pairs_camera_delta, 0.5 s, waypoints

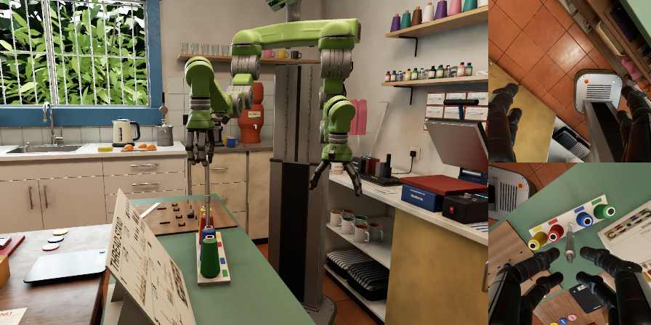R -128 -8 979, 0 98 18, -24 18 -96, 25, tips 18 -20 147, 18 21 147, -18 16 146, -18 -17 146. L 299 84 1073, -1 98 18, -88 -9 47, 126, tips 18 74 147, 18 -74 147, -18 -74 147, -18 74 147. Base. Camera 484, 1 -98 -18

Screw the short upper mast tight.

R: position x=+6 y=+3 z=-17 rotation rx=-0.1 ry=-59.0 rz=-10.8 grip=-2 thumb thumb_x=+0 thumb_y=+0 thumb_z=+0 index index_x=+0 index_y=-1 index_z=-1 middle middle_x=+0 middle_y=+3 middle_z=+1 ring ring_x=+0 ring_y=-2 ring_z=+0 | L: position x=+0 y=+0 z=+0 | base forward=+0 left=+0 turn_left=+0.0
